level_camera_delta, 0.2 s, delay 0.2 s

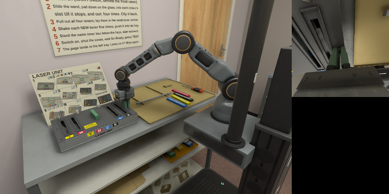R -129 423 848, 0 100 0, 79 0 61, 8. Base. Camera 495, -1 40 91, 100 4 0

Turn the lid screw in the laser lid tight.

R499502500500499500515 B500500500
